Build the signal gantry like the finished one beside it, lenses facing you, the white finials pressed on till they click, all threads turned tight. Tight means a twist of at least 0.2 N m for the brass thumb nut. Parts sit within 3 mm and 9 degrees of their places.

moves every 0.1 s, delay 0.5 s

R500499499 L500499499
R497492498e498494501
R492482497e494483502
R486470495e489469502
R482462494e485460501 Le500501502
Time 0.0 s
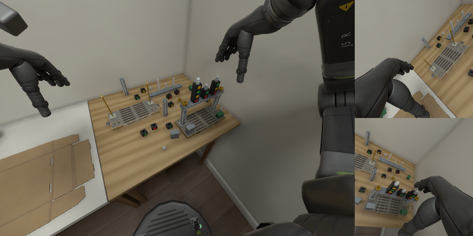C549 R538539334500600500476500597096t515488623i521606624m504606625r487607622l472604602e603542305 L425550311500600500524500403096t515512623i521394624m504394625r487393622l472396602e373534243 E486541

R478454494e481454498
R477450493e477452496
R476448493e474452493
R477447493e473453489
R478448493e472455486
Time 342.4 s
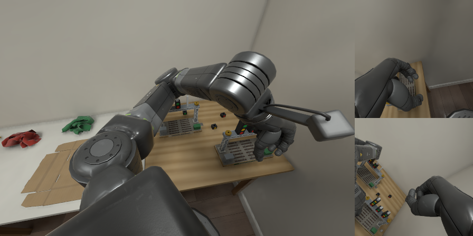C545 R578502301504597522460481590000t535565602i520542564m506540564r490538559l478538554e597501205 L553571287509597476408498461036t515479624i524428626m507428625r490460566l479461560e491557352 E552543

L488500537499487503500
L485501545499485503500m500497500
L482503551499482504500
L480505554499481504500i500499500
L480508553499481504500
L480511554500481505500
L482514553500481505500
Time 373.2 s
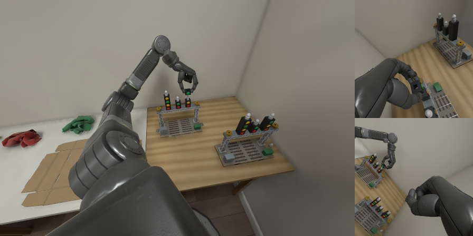C545 R578502301504597522460481590000t535565602i520542564m506540564r490538559l478538554e597501205 L508582380504597475401499483023t514474624i523437625m507435625r489457556l478458551e435575345 E552543

L500504499
L500505499
L500505499
L500504499
L500504499
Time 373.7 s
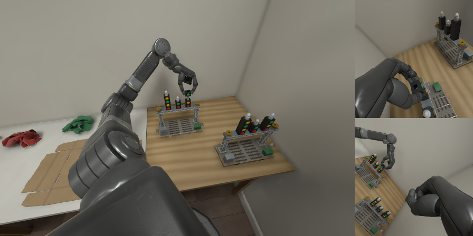C545 R578502301504597522460482590000t535565602i520542564m506540564r490538559l478538554e597501205 L509584379504596473402499480023t514474624i523437625m507435625r489457556l478458551e434576344 E552543

L500505499
L500505498
L500505498
L500505499
L500504499
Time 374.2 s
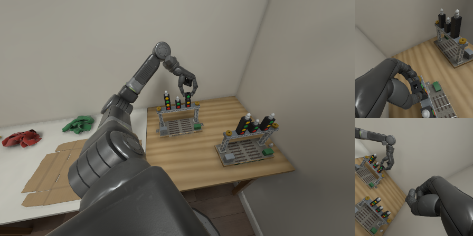C545 R578502301504597522460482590000t535565602i520542564m506540564r490538559l478538554e597501205 L509587379504596473402499480023t514474624i523437625m507435625r489457556l478458551e434578344 E552543

L500502499t503480494i499510497
hold
hold
hold
Lt501488497i499506498m499505498
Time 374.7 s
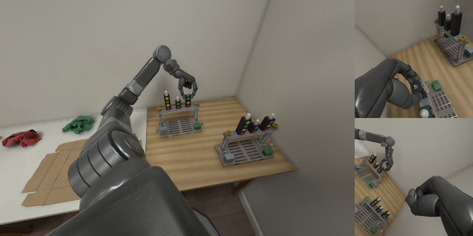C545 R578502301504597522460482590000t535565602i520542564m506540564r490538559l478538554e597501205 L509590379504596473402499480023t514474624i523437625m507435625r489457556l478458551e433579343 E552543

L500499498t500498500i500501500m500501500
Lt500501500i500499500m500499500
L499499498t500501500i500498500m500498500
Lt500502500i500498500m500498500
L499497499t500502500i500498500m500498500
L500490499t500504500i500493500m500495500r500501502l500501502
L501481498t501503500r501502504l500501503
L503471496t501501500i500496500r500502507l501502506
L505465492r500501505l500501504
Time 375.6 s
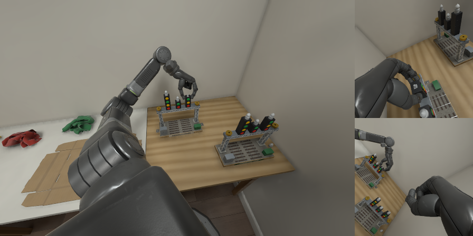C545 R578502301504597522460482590000t535565602i520542564m506540564r490538559l478538554e597501205 L509591379504596473402499480026t514476625i524435626m506434625r489457556l478458551e433580343 E552543

L510461485r500500504l500500502
L516463478r500500502l500500502
L522474471r500500502
L527486465r500500502
L527495465l501500502
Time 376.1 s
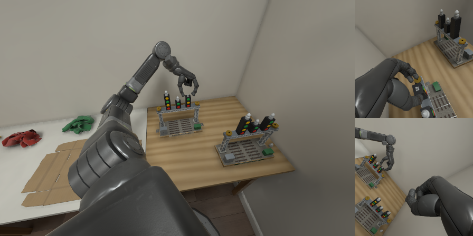C545 R578502301504597522460482590000t535565602i520542564m506540564r490538559l478538554e597501205 L509585379504596473402499480036t515479624i524428626m506428625r490459560l478460554e434577344 E552543

L523498470r500501501
L513499482
L504499492l500501501
hold
hold
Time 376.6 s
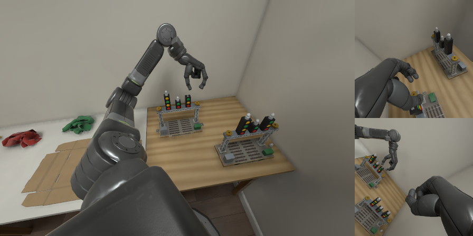C545 R578502301505597522460482590000t535565602i520542564m506540564r490538559l478538554e597501205 L518571368504596473402499480036t515479624i524428626m506428625r490459565l478460558e440572348 E552543

L500498499
B498500503
B493500515
B485501532
B478501549
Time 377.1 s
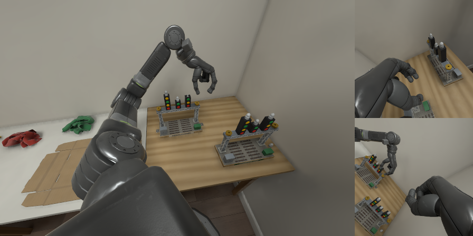C545 R578502301504597522460482590000t535565602i520542564m506540564r490538559l478538554e597501205 L524570360504596473402499480036t515479624i524428626m506428625r490460566l479461560e443574349 E552543

B472500561
B468500570
B467500572
B468500570
B471500563
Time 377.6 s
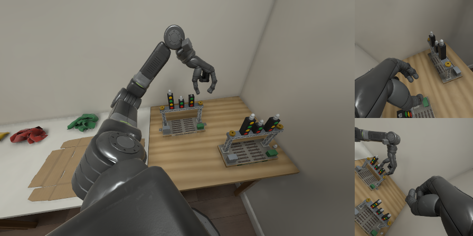C545 R578502301504597522460481590000t535565602i520542564m506540564r490538559l478538554e596500204 L523570359504596473402498480036t515479624i524428626m506428625r490460566l478461560e441574348 E552543

B476500553
B483500538
B491500522
B497502511
B501507515
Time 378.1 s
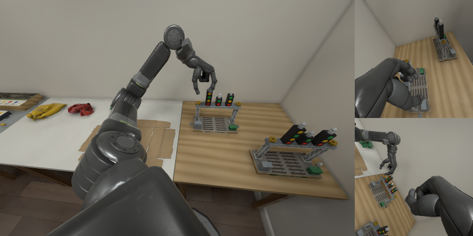C545 R578502301505597522460482590000t535565602i520542564m506540564r490538559l478538554e598501204 L524570360505596473402499480036t515479624i524428626m506428625r490460566l478461560e444574349 E552543

B503514531
B503521549
B503527562
B503531569
B503532571
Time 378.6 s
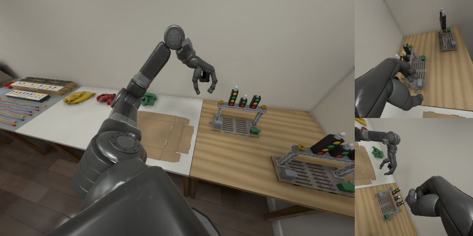C545 R578502301505597522460481590000t535565602i520542564m506540564r490538559l478538554e598501205 L524570360505596473402499480036t515479624i524428626m506428625r490460566l478461560e444574350 E552543

B503530568
B503527562
B503521550
B502514534
B501507516
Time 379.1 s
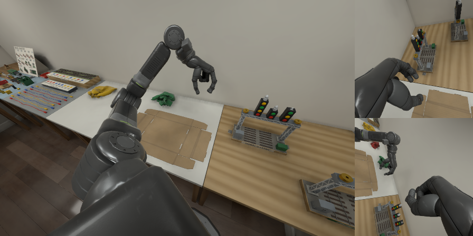C545 R578502301504597522460481590000t535565602i520542564m506540564r490538559l478538554e597501205 L524570360504596473402499480036t515479624i524428626m506428625r490460566l478461560e442574349 E552543

hold
hold
hold
hold
hold
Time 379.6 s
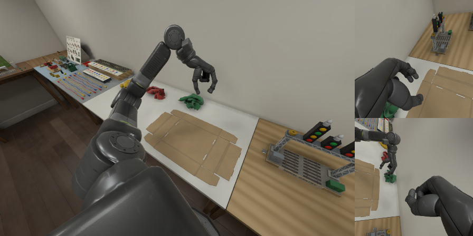C545 R578502300505597522460482590000t535565602i520542564m506540564r490538559l478538554e598501203 L524570359505596473402499480036t515479624i524428626m506428625r490460566l478461560e444574348 E552543

hold
hold
hold
hold
hold
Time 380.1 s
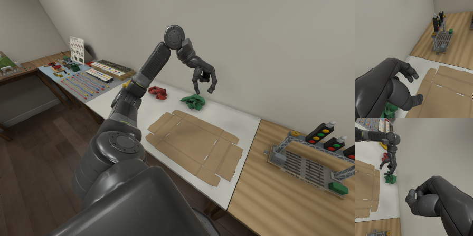C545 R578502301504597522460481590000t535565602i520542564m506540564r490538559l478538554e597501205 L524570360504596473402499480036t515479624i524428626m506428625r490460566l478461560e443574349 E552543

E495500
E477499
E447497
E412495
E382493
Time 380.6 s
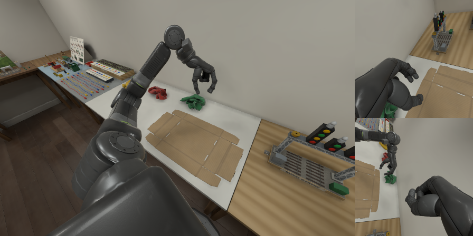C545 R578502301504597522460481590000t535565602i520542564m506540564r490538559l478538554e597501205 L524570360504596473402499480036t515479624i524428626m506428625r490460566l478461560e443574349 E552543

E362493
E354492
E362493
E384494
E415496
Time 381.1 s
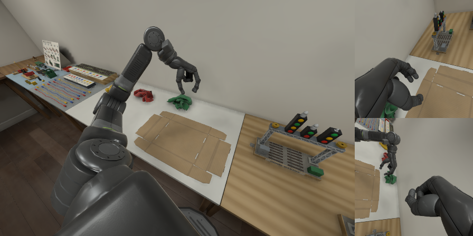C545 R565502313501597523445482582000t535565602i520542564m506540564r490538559l478538554e600501221 L502570362509596474407499464036t515479624i524428626m506428625r490460566l478461560e424574337 E543543

hold
hold
hold
hold
hold
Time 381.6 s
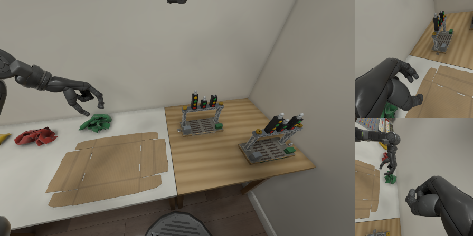C544 R496502334486597518405482527000t535565602i520542564m506540564r490538559l478538554e581501287 L416571330523596486453499412036t515479624i524428626m506428625r490460566l478461560e372574261 E502540

hold
hold
Rt499500501i500498502
Rt498491509i500494520m500500501
Rt498465522i500507548m500501504r500500501l500500501
Rt486439522i498543559m501502507r500500502l501500502
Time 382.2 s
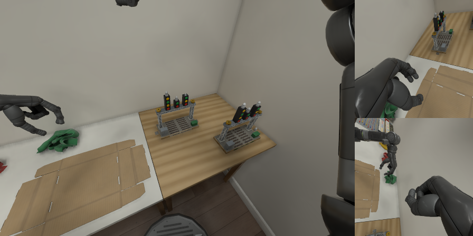C544 R478502332483597515402482510000t535565602i520542564m506540564r490538559l478538554e570501300 L400571315525596490468499405036t515479624i524428626m506428625r490460566l478461560e368574239 E492540

Rt483439511i497567540m501501506r500501505l501501503
Rt486457500i496555512m500502507l501500502
Rt491478496i496529497l501500502
hold
Rr500501501
R506499498t499507501i500496501r500502502l500501502
R517499497501502500500t500511501i500491501
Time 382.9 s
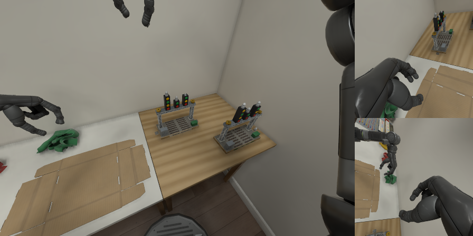C544 R478502332483597515402482510035t524509627i519577627m506542570r490538561l478538556e570501300 L400571315525596490468499405036t515479624i524428626m506428625r490460566l478461560e368574239 E492540

R531500495501504501500t500514501i500488501r500501501l500501501
R545502493502506501500t500512500i500491500
R553506492502508501500t500512500i500491499e549508485
R557511491502508500500t500513500i500490500e552511481
R557516490502508500500t500513500i500489500e552517479
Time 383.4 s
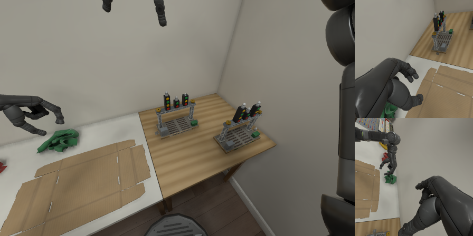C544 R478502332483597515402482510068t515490623i515603625m506543575r490539565l479538559e571501300 L400571315525596490468499405036t515479624i524428626m506428625r490460566l478461560e368574239 E492540

R555521491502508500500t500511500i500488500e550522478
R553526491501508500500t500509500i500489500e548526476
R550531491501508501500t500505500
R547537491502508501500t500502499i500495499m500500499l500500499
R545541491502509500500t500499500i500498500m500501500l501500500
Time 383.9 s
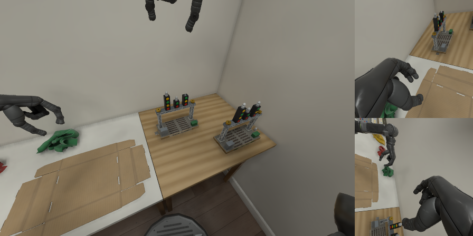C544 R500505329484597520404480520039t515510624i515585625m506543575r490540566l479539560e592505294 L400571315525596490468499405036t515479624i524428626m506428625r490460566l478461560e368574239 E492540

R537536493501507500500t500503500i500496500l501500500
R521520496500504500500i500495499m501500500l501500500
R506505499t500501500i500499500l499500500
R499499500500500499500t500501500i500499500
Rt500506499i500495499m500500499r500500499l500500499
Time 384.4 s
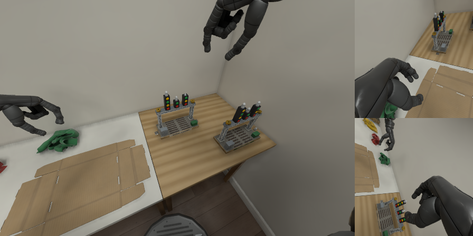C544 R526520325486596526408477533020t515523624i515571625m506543574r490540566l479539559e617520282 L399571315525596490468499405036t515479624i524428626m506428625r490460566l478461560e368574239 E492540

Rt500501500i500499500m499500500r499500500l501500500
Rm499500501
R501500500r500500501l500500501
R501500501t500499500
Ri499501500
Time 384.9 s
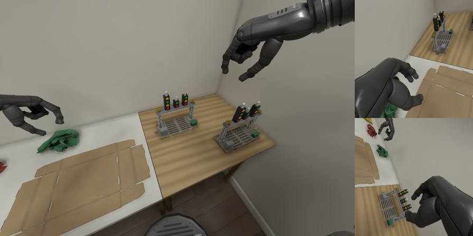C544 R535529324487595528411477539017t515524624i515568625m507543574r490540566l478539559e625528275 L399571315525596490468499405036t515479624i524428626m506428625r490460566l478461560e368574239 E492540

hold
hold
hold
Re499505505
Re497510511
Re496515515
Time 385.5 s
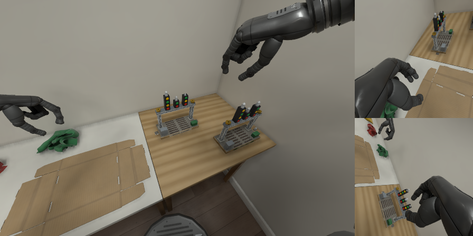C544 R536529324488595528411477539015t515526624i515567625m506543574r490540566l479539560e624528275 L399571315525596490468499405036t515479624i524428626m506428625r490460566l478461560e368574239 E492540

Re495516516
Re494514515
Re493513515
Re491514517
Re490516519
Re487518519
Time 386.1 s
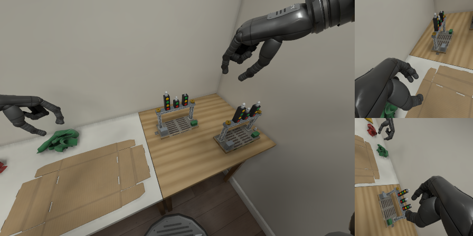C544 R535530324488595528411477539015t515526624i515568625m506543575r490540566l479539560e624532279 L399571315525596490468499405036t515479624i524428626m506428625r490460566l478461560e368574239 E492540

Re486518520
Re483519522
Re482518521
R500500499e478519523
Re478517521
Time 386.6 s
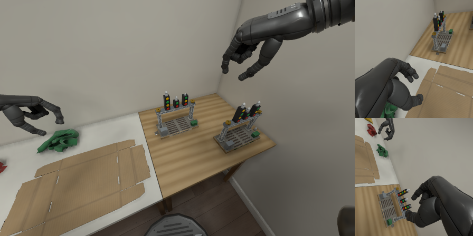C544 R535529324487595528411477539015t515526624i515568625m506543575r490540566l479539560e620540287 L399571315525596490468499405036t515479624i524428626m506428625r490460566l478461560e368574239 E492540

hold
hold
hold
R516517497501503500500
R530537496502507501500
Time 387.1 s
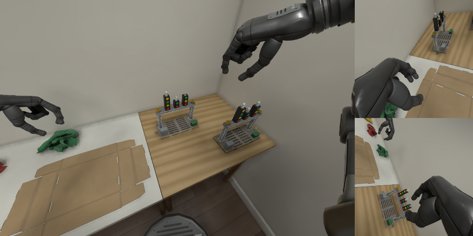C544 R535529324487595528411477539015t515526624i515568625m506543575r490540566l479539560e611549298 L399571315525596490468499405036t515479624i524428626m506428625r490460566l478461560e368574239 E492540

R539549496502509501500e543536448
R537547497502508501500e544526436
R529540499501507500500e537512438
R521530500501505500500e526503448
R516525501501504500500e514510464
